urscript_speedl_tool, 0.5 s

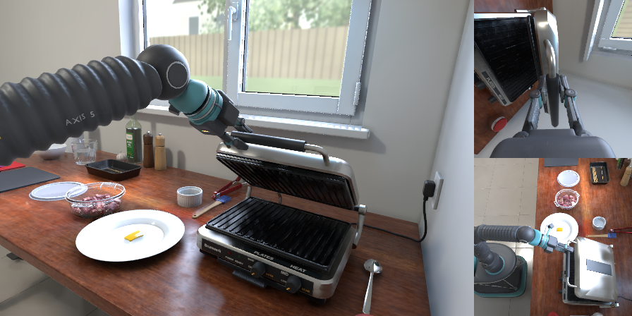R 17 103 589, 55 51 66, 27 -86 43, 20. Camera 1170, 1 24 97, 100 -5 0

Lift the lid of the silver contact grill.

speedl(in_tool([0.007, 0.195, 0.064, -0.67, 0.00, 0.07]), a=5)
rq_move(255)
